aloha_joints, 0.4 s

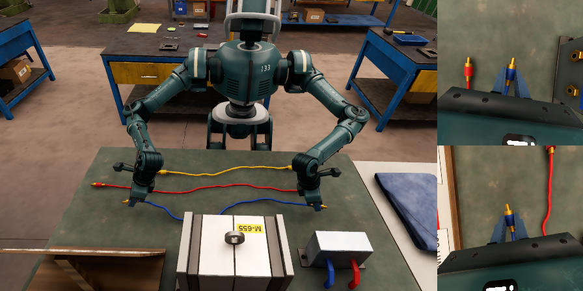R joints 61 47 -59 80 44 -103 105, 541 -420 904, 7 -45 -89, -99 -13 -1, 18. L joints 80 30 -89 80 -117 102 -49, 544 234 905, 7 42 -90, 99 -15 1, 18. Torso joints 394. Base. Camera 1055 -124 1639, -74 1 -67, -1 100 2
[1.401, 0.518, -1.551, 1.400, -2.039, 1.775, -0.850, 0.16, 1.072, 0.824, -1.036, 1.395, 0.762, -1.791, 1.836, 0.16, 0.394, 0.000, 0.000, 0.000]

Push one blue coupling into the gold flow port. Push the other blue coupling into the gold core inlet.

[1.423, 0.575, -1.584, 1.525, -2.082, 1.685, -1.068, 0.00, 1.082, 0.759, -1.109, 1.567, 0.753, -1.782, 1.767, 0.00, 0.394, 0.000, 0.000, 0.000]
